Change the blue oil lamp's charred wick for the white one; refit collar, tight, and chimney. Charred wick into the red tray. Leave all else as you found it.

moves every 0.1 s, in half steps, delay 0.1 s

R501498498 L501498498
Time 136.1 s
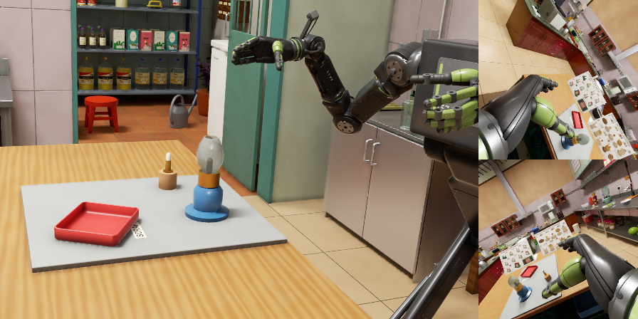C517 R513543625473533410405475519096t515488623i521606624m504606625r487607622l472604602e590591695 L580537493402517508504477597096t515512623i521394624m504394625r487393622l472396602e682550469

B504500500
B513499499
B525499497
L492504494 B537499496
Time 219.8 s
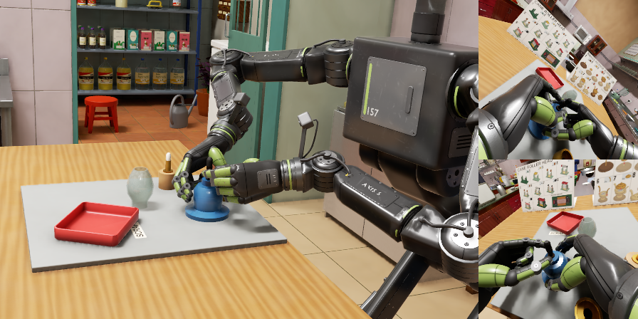C517 R490599525526567430407500464068t515505625i523588625m506588626r490540566l478539560e494553642 L492589523422522559560500580013t515473624i515434625m506456574r490460566l479461560e598593464

hold
hold
hold
Rt500504500i500495500m500495500 Lt500494500i500505500
hold
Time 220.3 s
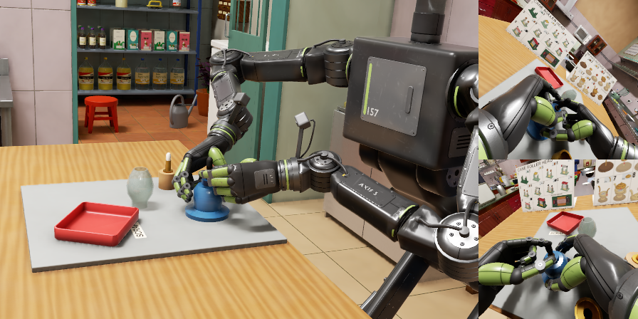C517 R490599525526567430407500465066t516506625i523587625m506587626r490540566l478539560e494553642 L491589523422522559560500580012t515472625i515434626m506456574r490460566l479461560e598593464

Rt499504500i500495500m500495500 Lt500494500i501506500
Rt499504500i500495500m500495500 Lt500495500i501506500
Rt500504500i500495500m500495500 Lt500494500i501506500
Rt500504500i500501500m500500499 Lt500493499i501507499
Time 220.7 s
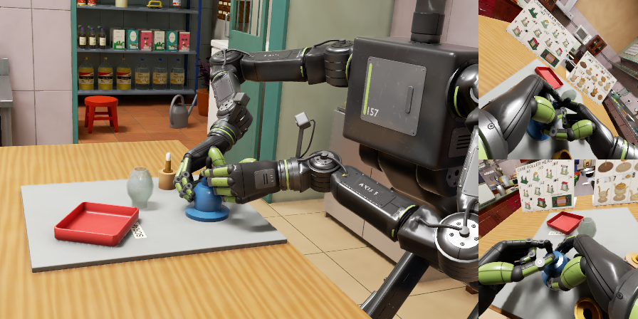C517 R490599525526567430406500465056t515510625i524581625m506582626r490540566l478539560e494553642 L491589523422522559560500580005t515469625i516440626m506456574r490460566l479461560e598593464

R504498500t500503500i500499500m500498499 Lt500492499i501508499
Rt501512499i500494500m500493499r500501498l501500498 Lt500492498i501507498
Rt501519497i499488499m500488498r500500497 L502498501t501483495i502516495m500500498r500500498l500500498
Rt502522496i499487498m500487497r500500497l501500497 Lt502474491i504525490m500500497r500500497
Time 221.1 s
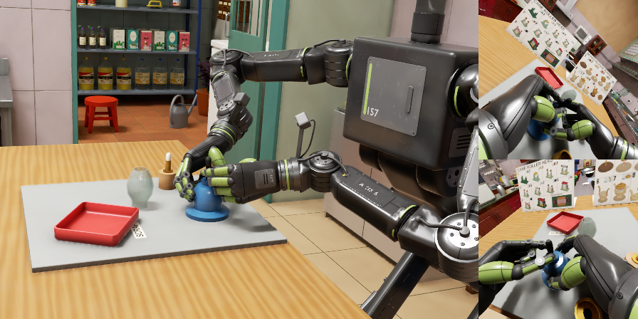C517 R490599525526567430406500465053t515513624i524581626m507581625r490540564l479539558e494553642 L491589523422522559560500580003t515467626i516442626m506456574r490460566l479461559e598593464

Rt502523496i499486498m499486497r500500497 Lt502472489i504527488m500500497r500500497l501500497
Rr500500497l501500498 Lm500500497r500500497
Rr500500497l500500498 Lm500500497r500500497l501499498
Rr500500497l500500498 Lm500500497r500500497l501499498
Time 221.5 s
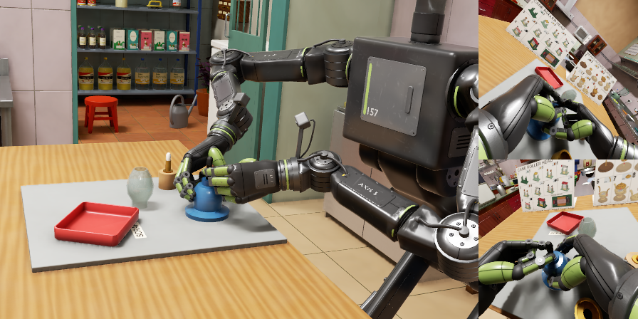C517 R490599525526567430407500464053t515513624i524580625m506580625r490540561l479539555e494553642 L491589523422522559560500580001t515466625i518444626m506456569r490460562l479460556e598593464

Lm500500497r500500497l500500498
Rr500501497l500501498 L503496499t504467485i504530484m500500497l500500498
L503492499t504465484i504531483m500500497r500499497l500500498e496492494
L503490499i505531483m500500497l500499498
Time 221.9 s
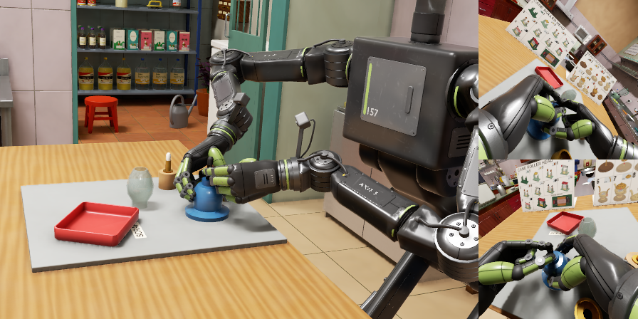C517 R490599525526567430407500464053t515513624i524580625m506580625r490541557l479540553e494553642 L491589523422522559560500580001t514466625i517445626m506456566r490460559l479460553e597593464

Rr499501499l500501498 L503488499l500499498
L503486499m500499498r500499499
L503484499l500499499
Rr500502499 L502484501r499499499
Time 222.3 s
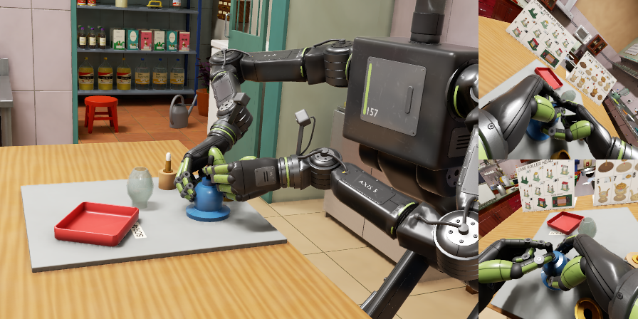C517 R490599525527566430407500464053t516513624i524580625m506580625r490542556l478541551e494553642 L491587523422523559560500580001t512466625i516445626m506455563r490458557l478459551e597592463

L502484501r499499499
L503484499
Rt498524496m500488498 L503482499r500499499
hold
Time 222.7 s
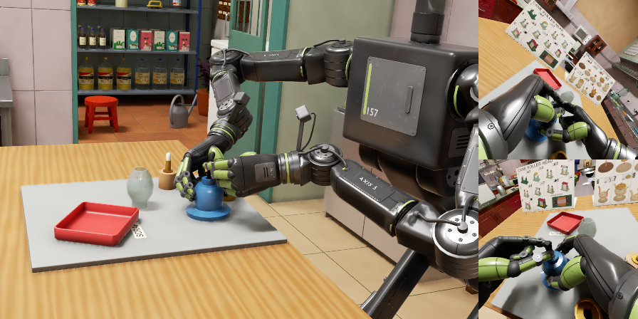C517 R490599525527567430407500464052t516513624i524580625m506580625r490543556l478541551e494553642 L491584523422522559560500580001t513466625i516445625m506455563r490458556l478458551e596591463

L503498499i506530484
hold
hold
hold
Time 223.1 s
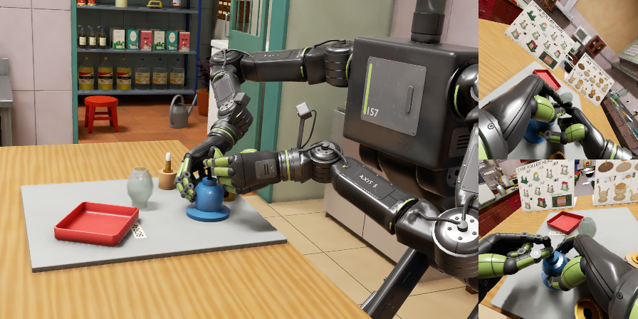C517 R490599525526567430407500465052t515513624i524580625m507580625r490543556l478541551e494553642 L491584523422522559560500580001t513466625i517446625m506455563r490457556l478458551e596591463

hold
L503500499
hold
hold
Rt501518498i499490499m500491498 L503484499t506466485i505528485
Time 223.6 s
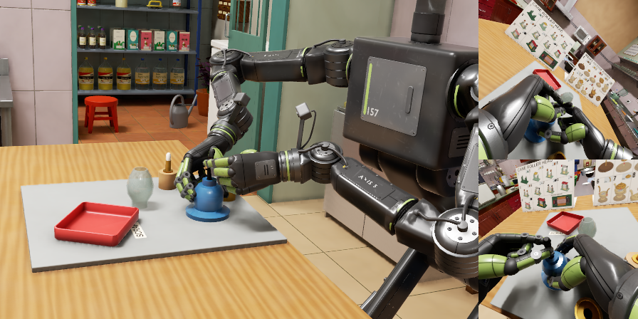C517 R490599525526567430407500465052t515513624i524580625m507580625r490543556l478541551e494553642 L491585523422522559560500580001t513466625i517446625m506455563r490457556l478458551e596591463

Rt500506500i500497500m500497500 L501468496t506468487i505526487
Rt500499500i500501500m500501500 L488460491496502494500t505470488i504525488e473460481
Rt500497500i500503500m500503500 L474464484488504487500t505471488i504523489e460440475
Rt500496500i500505500m500505500 L451474471479506477500t506472490i504523490e447418476
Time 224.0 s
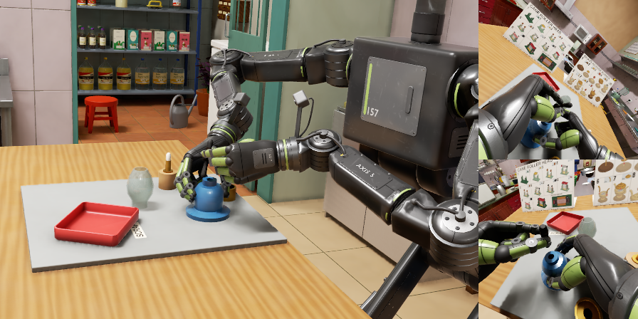C517 R490599525526567430407500465057t515510625i524582625m507582626r490543556l478541551e494553642 L488578521424528559561500579001t511466625i517446625m506455563r490457556l478458551e591583460

R501496503t500494500i500507500m500507500r500498504l500500503 L429484461471508468500t506473490i503522490e437398479
R496490516t500496500i500504500m500505500l500499503 L417486452466508464500t507474490e433388490
R491482531502500501500t500499500m500502500r500498507l501498506 L416490452464508463500e434390505
R488466543506500502500r500500504l500499503 L420500456468510465500t507475491
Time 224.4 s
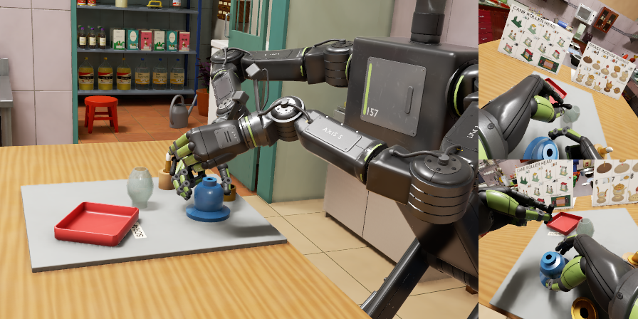C517 R489597528526567431406500465067t515505625i524587625m507588626r490541560l478540555e496551645 L471577511439560552567502575000t510465625i518445626m506455563r490457556l478458551e576560458

R489450547509500503500r500500504l500500503 L426514458469508467500i502522490
R503446539523504508500l500500502 L431526462471506470500
R520452527538506514500r500500502 L437536464474506471500
R531462520548506515500r500500502l501500501 L439542464476506474500
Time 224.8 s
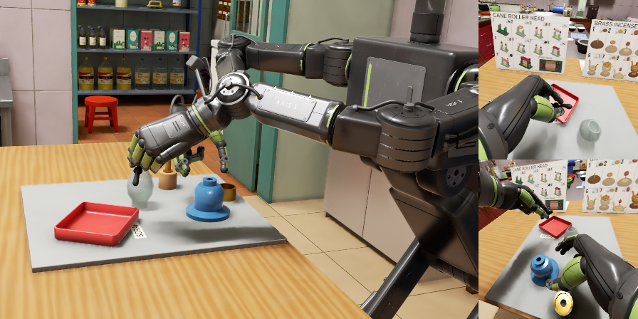C517 R489587538518582446405500468067t515506625i524587625m507588626r490541565l478540558e497542650 L453584501461584539572501569000t510465625i518445626m506455563r490457556l478458551e564549468

R538472518554508516500l501500501e469444433 L442544468477506475500
R544492520556510516500r500499501 L455548477480504480500
R544510525556510516500 L470552484486502486500
R537522520548510514500l500500501 L486550493492502493500
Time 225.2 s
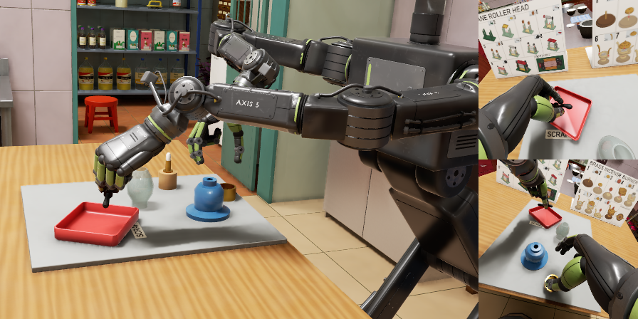C517 R496587544507597478403501474067t515506625i524587625m507588626r490540566l479540559e491531633 L445593496474592530574499567000t510465625i518445626m506455563r490457556l478458551e553548486

R531530514541508511500 L499540497496500499500
R519534505529504509500 L504524500
R510532502515500506500
R504520500506500502500
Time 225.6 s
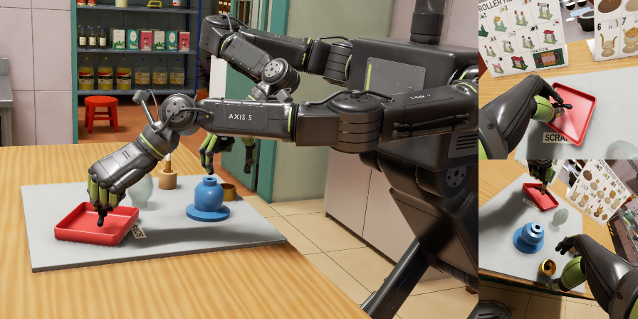C517 R500594547500600499403500478067t515506625i524587625m507588626r490540566l479540560e488531619 L444599495475593528574500567000t510465625i518445626m506455563r490457556l478458551e552551489

R502506501
hold
hold
hold
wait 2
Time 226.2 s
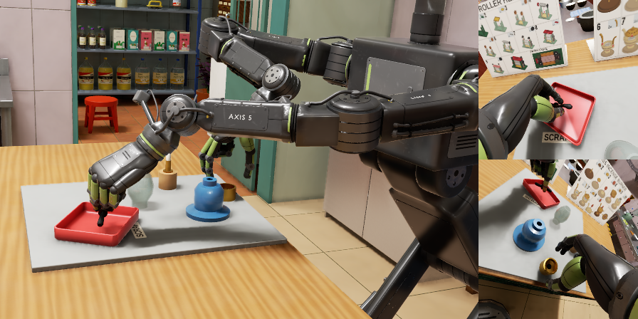C517 R500595547500600500402500478067t515506625i524587625m507588626r490540566l479540560e488531618 L444599496475593528574500567000t510465625i518445626m506455563r490457556l478458551e552551489

L504496500
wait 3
L504498500
L504502500
L503506499
L503508499
L502508501
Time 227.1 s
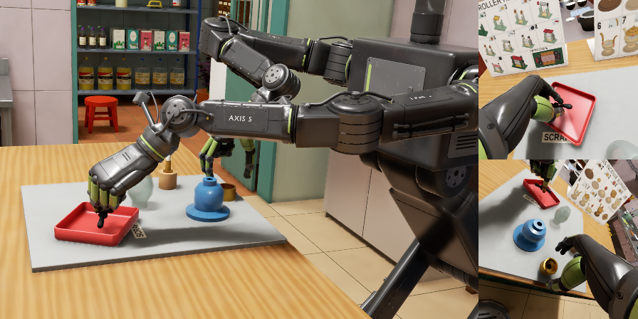C517 R500595547500600500402500478067t515506625i524587625m507588626r490540566l479540560e488531618 L444601496475593528574500567000t510465625i518445626m506455563r490457556l478458551e552552490

L502508501
L504508501
L504508501
L502508501
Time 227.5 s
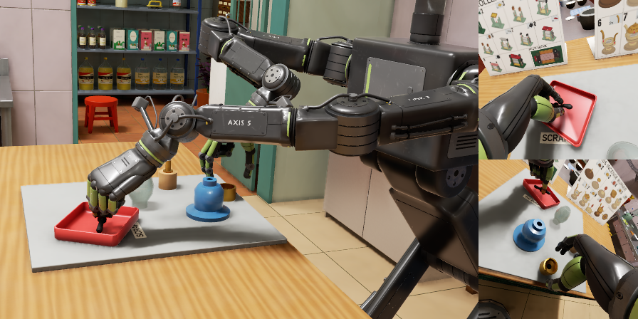C517 R500595547500600500402500478067t515506625i524587625m507588626r490540566l479540560e488531618 L444603496475593528574500567000t510465625i518445626m506455563r490457556l478458551e551553491

L502506501
L503506499
L503506499
L502508501
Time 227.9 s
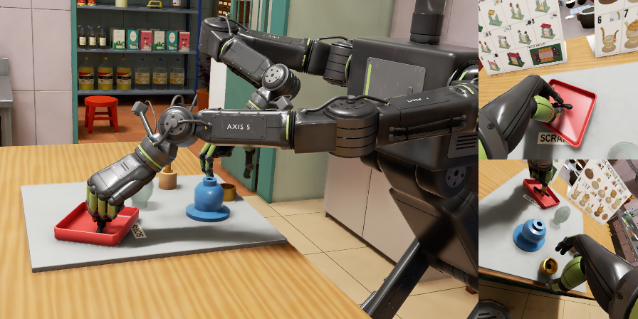C517 R500595547500600500402500478067t515506625i524587625m507588626r490540566l479540560e488531618 L443605496475593528574500567000t510465625i518445626m506455563r490457556l478458551e551554493

L502508501
L504506501
L504502500
L504498500
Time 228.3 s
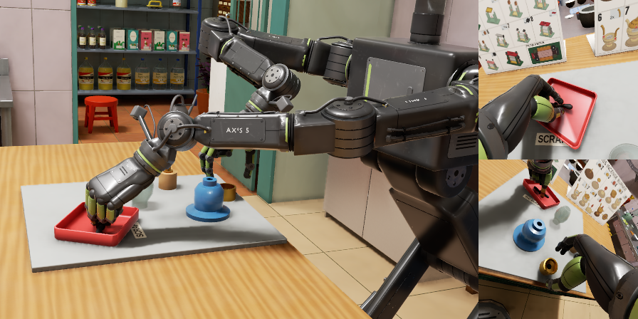C517 R500595547500600500402500478067t515506625i524587625m507588626r490540566l479540560e488531618 L443607496475593528574500567000t510465625i518445626m506455563r490457556l478458551e551554494

hold
L504498500
hold
hold
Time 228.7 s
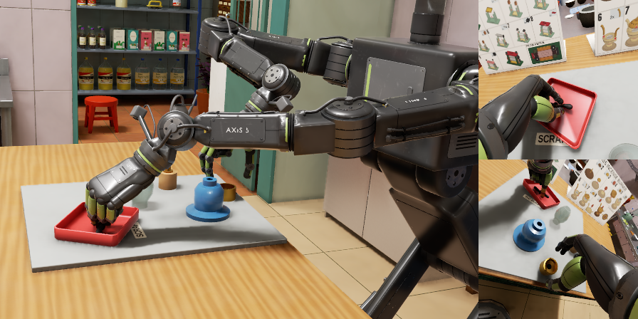C517 R500595547500600500402500478067t515506625i524587625m507588626r490540566l479540560e488531618 L443607496475593528574500567000t510465625i518445626m506455563r490457556l478458551e551554494

hold
R503512499t500504500i500495500m500495500 Lt506477492i502520491r500500501
R503526499 Lt506487495i501510495m500501504r500501503l500501501
R503532499t500504500i500495500m500495500 Lt505501499i498496499m500501509r500502508l501502506
R503532499t500504500m500497500 Lt505507500i496490500m500499508r500502505l501502505
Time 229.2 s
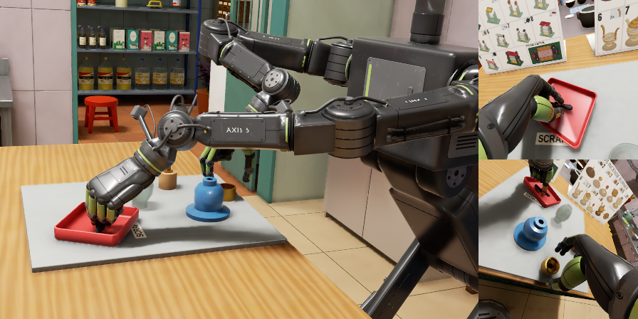C517 R500599547500600500402500478059t515509625i524583625m507583626r490540566l479540560e487534617 L443607496475593528574500567001t511466625i518443626m506456565r490458558l478459552e551554494

R503526499 Lt504507500i497490500m500500506
R503520499t501509499i499495500m499495499r500501498l500500498 Lt502506500m500501503r500500502l500500502
Rt500502500i499498500m500498500r500501500l500499500 Lt500502500i499497500m500501502r500500502l500500502
Rt500499500i500501500m500501500r500500501 Li500500499m500500501r500500502
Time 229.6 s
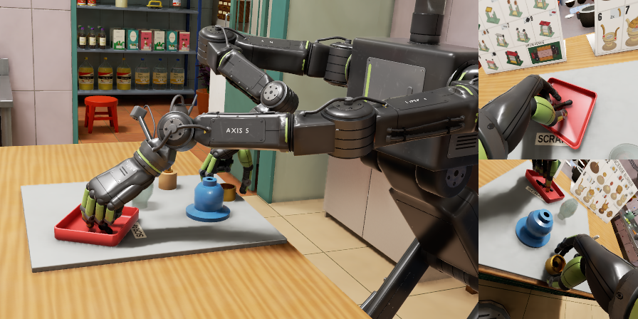C517 R500605547500600500402500478048t515516624i524579625m506579625r490541565l479540559e487537616 L443607496475593528574500567014t516473625i515433626m506457573r490460563l478460557e551554494

R504498501i500502500 Li500501500r500500502l500500502
Lr500500502
R503498499t500505500i500495500m500495500
hold
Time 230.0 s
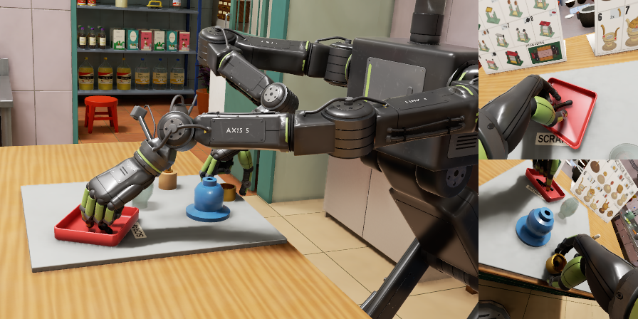C517 R500605547500600500402500478051t515514624i523579626m506580625r490540566l478539560e487537616 L443607496475593528574500567013t515473625i515433626m506456574r490460566l478460559e551554494

Rt500505500i500495500m500495500
Rt500504500i500495500m500495500
Rt500504500i500495500m500495500
Rt500504500i500495500m500498500
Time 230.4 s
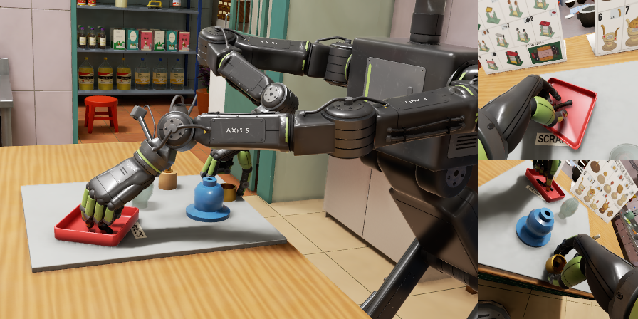C517 R500605547500600500402500478039t515519625i524573626m506574626r490540566l478539560e487537616 L443607496475593528574500567013t515473625i515433626m506456574r490460566l478460559e551554494

Rt500500499i500499500
Rt501514497i499494498m500493497r500500498l501501499
Rt502528492i499487496m499486495r500500497l501500497
Rt503537487i498482495m499482493r500500497l501500497
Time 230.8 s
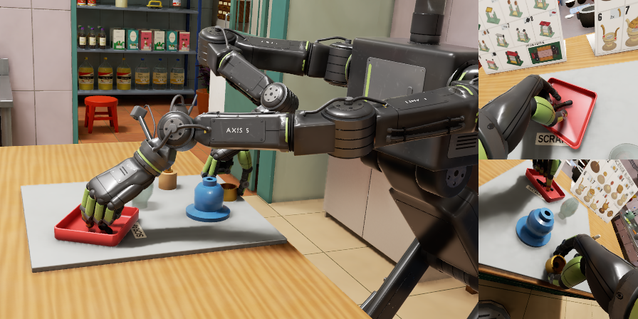C517 R500605547500600500402500478037t515520624i523571625m506573625r490540565l479539559e487537616 L443607496475593528574500567013t515473625i515433626m506456574r490460566l478460559e551554494

Rr500500497l501500497
Rm500482494r500500497l501500497
Ri498482495r500500497
Rr500500497l500500498
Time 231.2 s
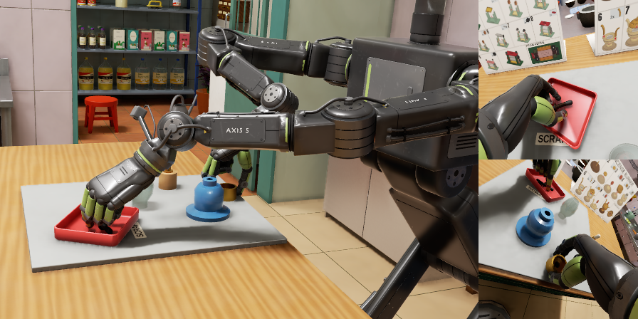C517 R500605547500600500402500478034t515522624i524571625m506572625r490540561l480539555e487537616 L443607496475593528574500567013t515473625i515433626m506456574r490460566l478460559e551554494

hold
R502494501r500501497l500501498 L504492500
R502476501 L504474500500502500500
R503450499 L504450500498506499500
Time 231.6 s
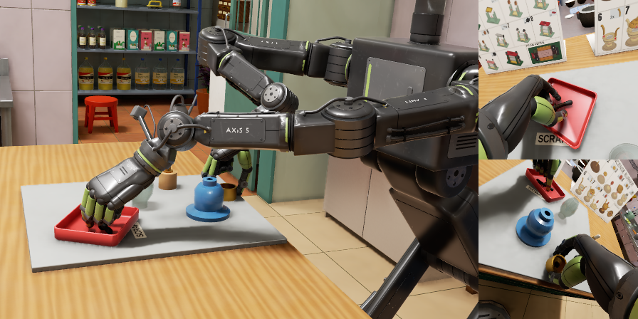C517 R500604547500600500402500478034t515522624i524570625m506573625r491540558l479540553e487536617 L443606496475593528575500567013t515473625i515433626m506456574r490460566l478460559e551553493

R503426499r499501499l500501499 L506424500498510499500
R501410503498500499500 L509408505498512499500
R486408514491500497500 L514408525496520500500e501452479
R469418527479498494500r500501499l500501499 L521418553494528500500
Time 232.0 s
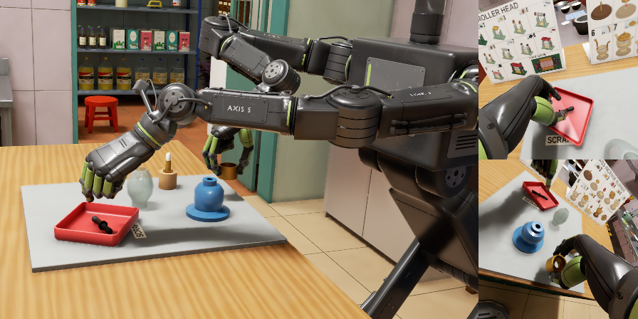C517 R499588548500600498403500478034t515522624i524570625m506573625r490541557l479541552e489527624 L444589497478593529580501560013t515473625i515433626m506456574r490460566l478460559e552545488

R447440544467496492500 L529442577492534497500
R432460556457496488500 L536462594492540497500
R424468561454496487500 L538474599491542497500
R424470561452496486500 L538478599491542497500
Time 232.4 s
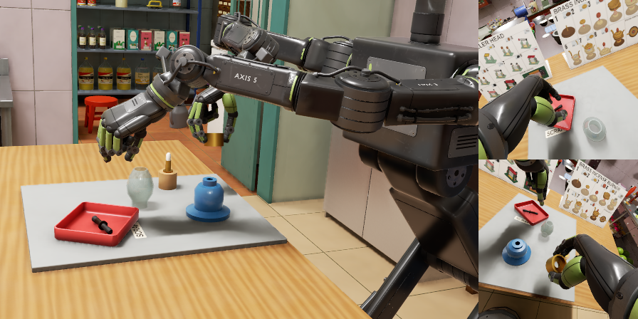C517 R487576557508595471403501475034t515522624i524570625m506573625r490542556l478542551e503534657 L450578515487595527593502536013t515473625i515433626m506456574r490460566l478460559e553541486

R425470560451496488500 L540486600492544497500e494464515
R427470558453496489500 L538492599492544497500
R429470555455496490500 L538498599490544498500
R432474552457496490500 L537506601491546497500
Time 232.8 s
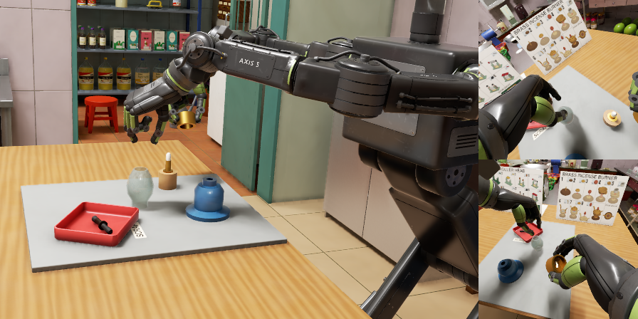C517 R470569569519578440404501471034t515522624i524570625m506573625r490542556l478542551e520541674 L458576537497597523600502503013t515473625i515433626m506456574r490460566l478460559e551536490

R449480541467498492500 L534518587492538497500
R467486526478500496500 L529530572496528499500
R488492510488500498500 L524534551498518499500
L517530530498510499500
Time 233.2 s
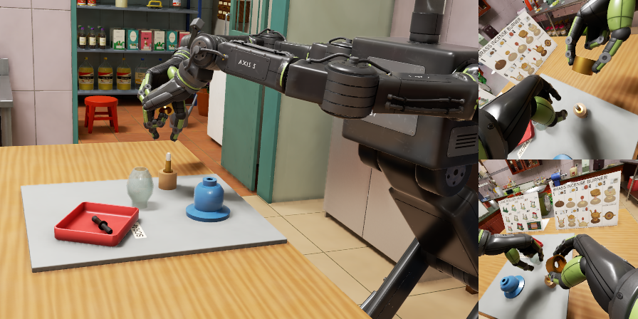C517 R459565576523562425405499470034t515522624i524570625m506573625r490542556l478542551e523542676 L465581556504598518597500477013t515473625i515433626m506456574r490460566l478460559e549540496

R505496498 L508516512
L505504504
hold
Rt505535488i497482495r500501499
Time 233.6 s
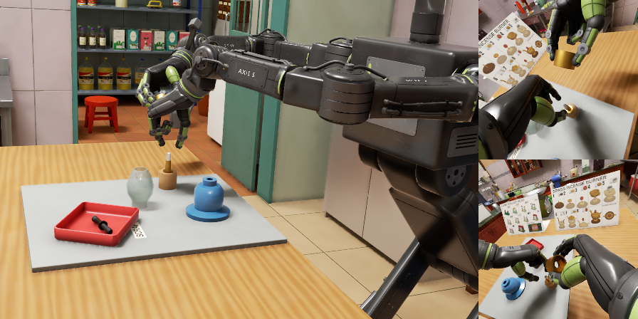C517 R460565576524561424405500470034t515522624i524570625m506573625r490542556l478542551e523542676 L466584558505598517597500474013t515473625i515433626m506456574r490460566l478460559e549541497

L503500499
L500512500
L497528501e498508510
L497534501e498516512
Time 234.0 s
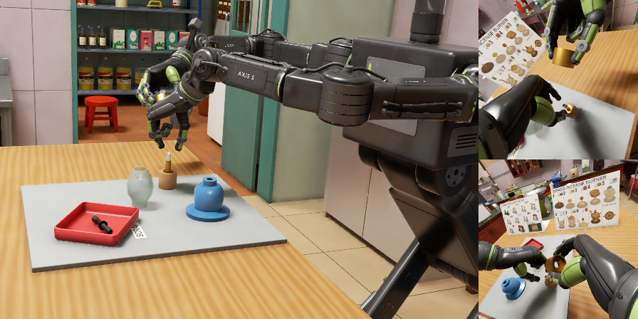C517 R460565576524561424405500470034t516522624i524571625m506572625r490543556l478542551e523542676 L466588559505598517597499474013t515473625i515433626m506456574r490460566l478460559e548542498

L501532498e500520506
L504528500e498514506
L503520499
L503508499
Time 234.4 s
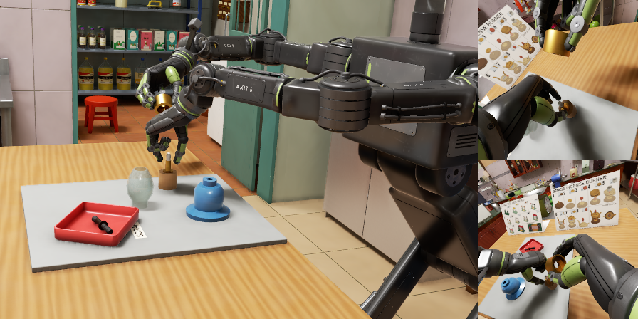C517 R460565576524561425405500470034t516522624i524571625m506572625r490543556l478542551e523542676 L465595559505598517597499475013t515473625i515433626m506456574r490460566l478460559e548546498

Rt502535488 L504500500
hold
hold
Lt500494500i501506500
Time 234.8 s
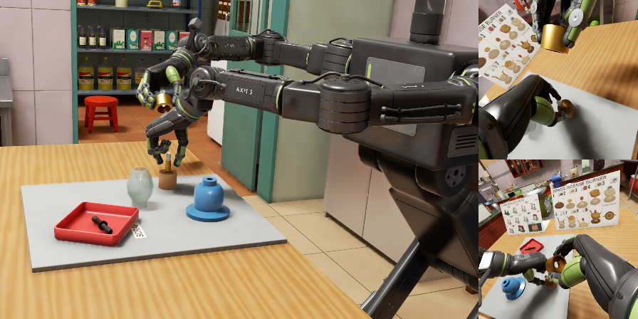C517 R460565576524561424405500470034t515522624i524570625m506572625r490543556l478542551e523542676 L465595559505598517597500475013t515473625i515433626m506456574r490460566l478460559e549546498

hold
Lt500495500i501507500
Lt499495500i500506500
Lt499495500i500506500
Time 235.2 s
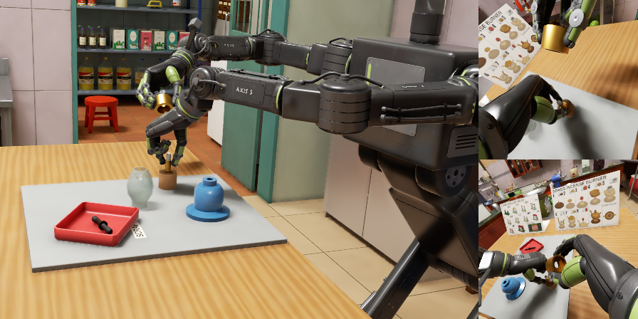C517 R460565576524561424405500470034t515522624i524570625m506572625r490543556l478542551e523542676 L465595559505598517597500475003t515467625i516441626m506456574r490460566l478460559e549546498

Lt500497500i500504500
Lt501494498i501508497r500500499
Lt502487495i503514494m500500497r500500497l501500498
Lt502482493i503518492
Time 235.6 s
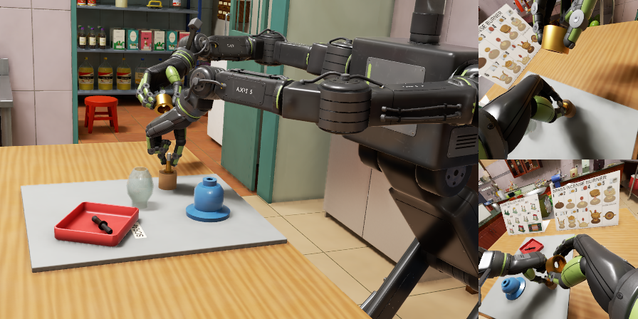C517 R460565576524561424405500470034t515522624i524570625m506572625r490543556l478542551e523542676 L465595559505598517597500475001t515466625i516444626m506456573r490459565l478460559e549546498

Li503516493m500500497r500500497l501499497
Lt502482494i503517494m500500497r500500497
Lm500500497l500500498
Li503517493m500500497r500500497l500500498
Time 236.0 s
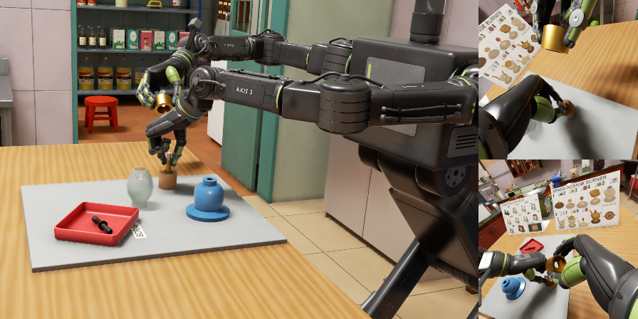C517 R460565576524561424405500470034t515522624i524570625m506572625r490543556l478542551e523542676 L465595559505598517597500475000t515464624i516444626m506456569r490459561l479460556e549546498

L503496499
L503490499m500500497r500499497l500499498
L502484501
L504482501t503483494m500500497r500499498l500499498
